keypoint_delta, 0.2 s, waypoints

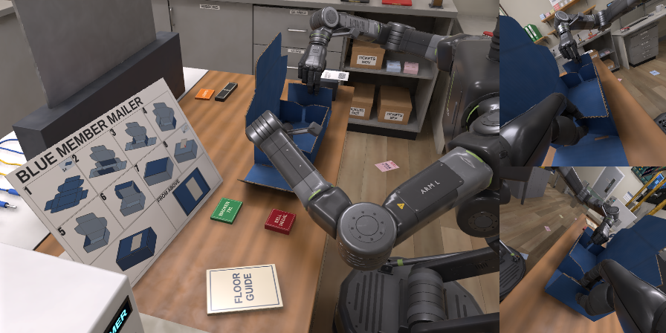R 204 534 1135, -4 100 -9, -35 -10 -93, 0, tips 15 41 123, 23 52 126, 6 53 125, -10 40 61, -21 40 55. L 105 590 850, 24 95 20, -10 22 -97, 0, tips 12 -44 124, 16 -56 126, 7 -45 63, -10 -42 55, -22 -42 51. Base. Camera 637, 0 59 81, 100 0 0

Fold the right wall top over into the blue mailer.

R483477455506499518506502518t503520491i497486494m499490494r500500497l500500498 L496517500509498496509498496t505485494i503518493m500500500r500499501l501501501 B500500500
